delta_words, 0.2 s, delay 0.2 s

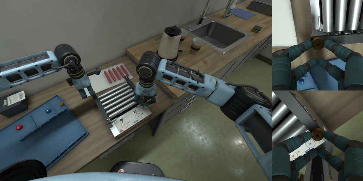R 40 484 290, 0 100 -1, 100 0 -8, 19, tips 17 -17 130, 19 17 131, -19 8 127, -19 -8 127. L -237 485 335, 0 100 -1, 47 -1 -88, 18, tips 20 18 131, 19 -17 131, -19 -8 127, -19 8 127. Base. Camera 1345, 0 81 59, 100 0 0

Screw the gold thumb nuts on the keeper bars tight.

R right 0 tipaway 0 open 11t501495501i500505500m500514503r500485503 L up 1 away 1 tipaway 0 open 11t499505500i500494500m500485504r500514504 B500500500
